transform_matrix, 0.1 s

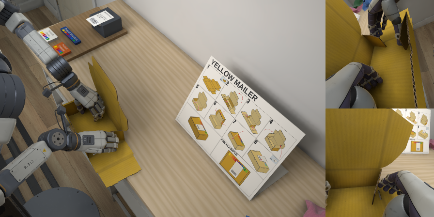R 311 -111 897, 37 31 -88, 80 -58 14, 78, tips 15 0 125, 21 93 126, 4 93 125, -12 94 122, -28 94 108. L 334 38 877, 1 0 -100, -41 91 0, 54, tips 15 -13 124, 21 -81 125, 4 -82 125, -13 -82 122, -27 -84 109. Base. Camera 72 -798 1907, 38 51 -77, 80 -60 0
right matrix: 0.466 0.803 0.373 0.311 0.753 -0.580 0.309 -0.111 0.464 0.137 -0.875 0.897; gripper: 0.078; thumb: 0.015 0.000 0.125; index: 0.021 0.093 0.126; middle: 0.004 0.093 0.125; ring: -0.012 0.094 0.122; little: -0.028 0.094 0.108
left matrix: -0.910 -0.414 0.007 0.334 -0.414 0.910 0.004 0.038 -0.008 0.001 -1.000 0.877; gripper: 0.054; thumb: 0.015 -0.013 0.124; index: 0.021 -0.081 0.125; middle: 0.004 -0.082 0.125; ring: -0.013 -0.082 0.122; little: -0.027 -0.084 0.109
base: 0.000 0.000 0.000

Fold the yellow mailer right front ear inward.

right matrix: 0.466 0.803 0.371 0.312 0.754 -0.580 0.308 -0.111 0.463 0.136 -0.876 0.896; gripper: 0.073; thumb: 0.015 0.007 0.125; index: 0.021 0.090 0.126; middle: 0.004 0.091 0.125; little: -0.028 0.095 0.107
left matrix: -0.910 -0.415 -0.004 0.333 -0.415 0.910 0.023 0.043 -0.006 0.022 -1.000 0.865; gripper: 0.055; thumb: 0.013 -0.013 0.124; index: 0.021 -0.085 0.126; middle: 0.004 -0.082 0.127; little: -0.028 -0.084 0.109
